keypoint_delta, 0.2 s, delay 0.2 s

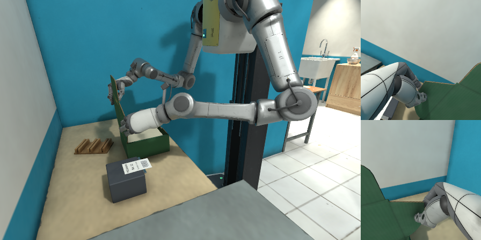R -331 272 903, -7 79 -61, -99 0 12, 0, tips 17 39 135, 18 58 136, 7 47 80, -11 43 71. L -204 274 631, -65 47 60, 68 0 73, 0, tips 17 -40 134, 18 -55 135, 7 -47 77, -11 -43 68. Base. Camera 467, -1 38 92, 100 2 0

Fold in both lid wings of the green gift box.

R516503505491494494491494496t501516494i502488494m500500495r500500495 L513501508493500494494500493t501485495i502512495m500500495r500500495 B500500500
